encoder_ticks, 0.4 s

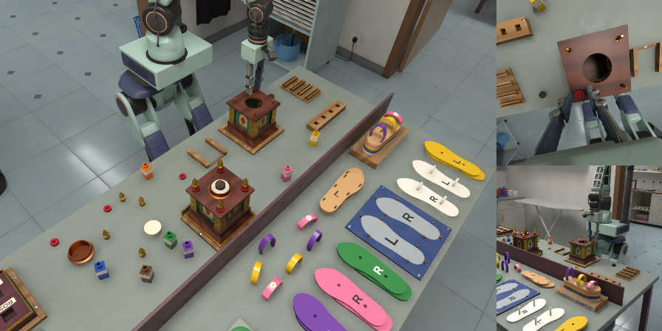R joints -31 11 -8 132 3 38 18, 342 133 940, 0 0 -100, 5 -100 0, 35. Torso joints 354. Base. Camera 1030 -713 1746, -41 52 -75, 73 68 6
1701,2168,1956,3550,2080,2476,2248,35,354,0,0,2048

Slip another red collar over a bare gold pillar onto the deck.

1699,2158,1955,3549,2077,2486,2251,34,354,0,0,2048
